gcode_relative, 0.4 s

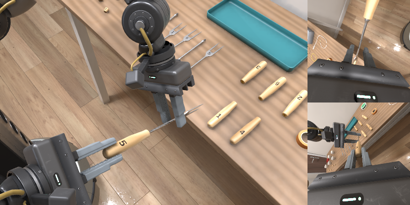R 463 337 227, -12 87 -47, 84 -16 -52, 18. L 438 483 149, 50 -10 -86, -83 -35 -44, 29. Camera 673 309 664, -47 27 -84, 56 82 -5

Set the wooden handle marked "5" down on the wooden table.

T1 G91 G1 X0.1 Y-0.6 Z-0.3 A-11.5 B32.3 C-22.3 S0.0
T2 G91 G1 X1.8 Y-29.4 Z19.7 A0.7 B0.3 C0.1 S15.5
